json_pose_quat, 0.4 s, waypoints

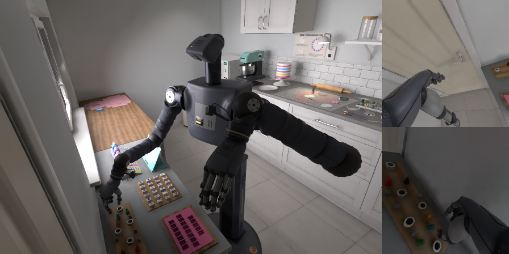R 534 -247 98, 0 -1 -100, 100 6 0, 21, tips 15 22 125, 15 72 125, 6 43 74, -10 40 66, -21 39 60. L 466 324 474, 0 0 -100, -100 0 0, 96, tips 15 12 123, 21 -106 124, 4 -106 125, -13 -107 122, -28 -104 102. Base. Camera 809 578 860, -64 -63 -44, -67 74 -7
{"right": {"position": [0.534, -0.247, 0.098], "rotation": [0.001, 0.684, 0.729, -0.002], "gripper": 0.021, "thumb": [0.015, 0.022, 0.125], "index": [0.015, 0.072, 0.125], "middle": [0.006, 0.043, 0.074], "ring": [-0.010, 0.040, 0.066], "little": [-0.021, 0.039, 0.060]}, "left": {"position": [0.466, 0.324, 0.474], "rotation": [0.000, 0.707, -0.707, 0.000], "gripper": 0.096, "thumb": [0.015, 0.012, 0.123], "index": [0.021, -0.106, 0.124], "middle": [0.004, -0.106, 0.125], "ring": [-0.013, -0.107, 0.122], "little": [-0.028, -0.104, 0.102]}, "base": [0.000, 0.000, 0.000]}

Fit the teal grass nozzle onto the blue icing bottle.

{"right": {"position": [0.534, -0.247, 0.073], "rotation": [0.002, 0.683, 0.730, 0.000], "thumb": [0.014, 0.021, 0.124], "middle": [0.006, 0.043, 0.075]}, "base": [0.000, 0.000, -0.001]}
